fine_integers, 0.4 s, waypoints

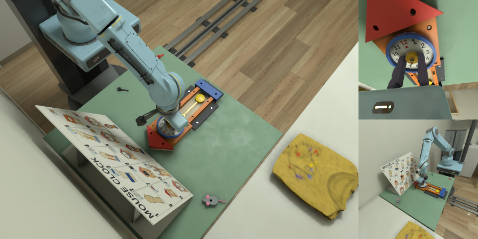R 622 -77 805, 0 -1 -100, -99 10 0, 25. Base. Camera 917 -363 1610, -30 35 -89, 74 67 1
62195,-7656,80464,21043,-23303,119,2526,0,0,0

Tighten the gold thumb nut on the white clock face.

62774,-6443,80555,8601,-30295,61,0,1,51,0
